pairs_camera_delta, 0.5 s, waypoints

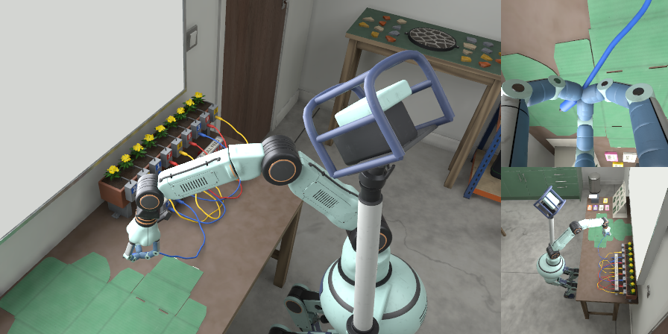R -325 261 1362, -25 77 58, 38 63 -68, 0, tips 0 -11 132, 2 3 133, -7 5 132. Base. Camera 1228, 8 -75 -65

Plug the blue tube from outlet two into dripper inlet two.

position x=+39 y=-104 z=+57 rotation rx=-2.8 ry=+20.3 rz=+21.4 grip=+30 thumb thumb_x=+0 thumb_y=+26 thumb_z=-23 index index_x=-30 index_y=-19 index_z=-42 middle middle_x=+28 middle_y=-17 middle_z=-36 | base forward=+0 left=+1 turn_left=+0.0
